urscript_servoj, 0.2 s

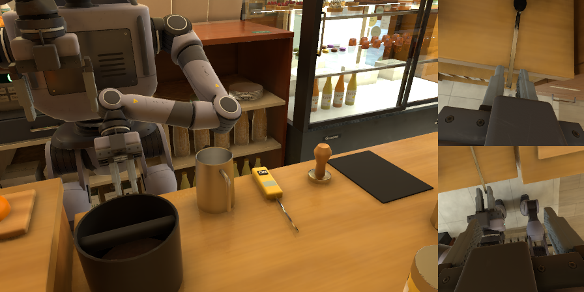R joints 113 16 -91 86 -69 96 -110, 432 -53 1026, 0 0 -100, 0 -100 0, 94. L joints 51 15 -78 117 9 -103 80, 430 28 825, 71 0 -71, -1 -100 0, 22. Torso joints 303. Camera 1041 24 1221, -84 30 -46, 35 94 -3
servoj([1.9678, 0.2836, -1.5964, 1.4966, -1.1958, 1.6828, -1.9113]) # right
rq_move(0) # right
servoj([0.8889, 0.2613, -1.3539, 2.0441, 0.1634, -1.8034, 1.3907]) # left
rq_move(196) # left
set_torso([0.303])

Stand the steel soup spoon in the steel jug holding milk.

servoj([0.8781, 0.2678, -1.3627, 2.0288, 0.1515, -1.7777, 1.3920]) # left
